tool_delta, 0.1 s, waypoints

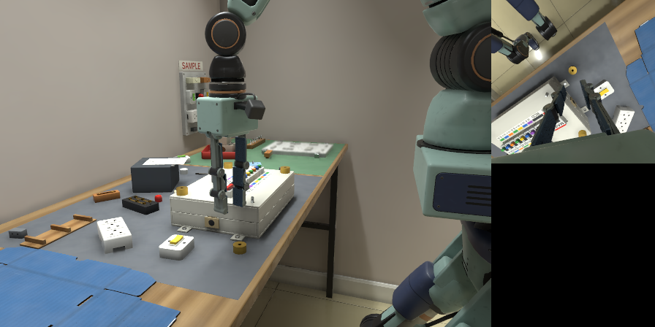R -31 217 635, 0 100 1, -66 0 -75, 36. Base. Camera 1093, 0 23 97, 100 2 0

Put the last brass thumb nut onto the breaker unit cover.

R510501513500501471500 B500500500
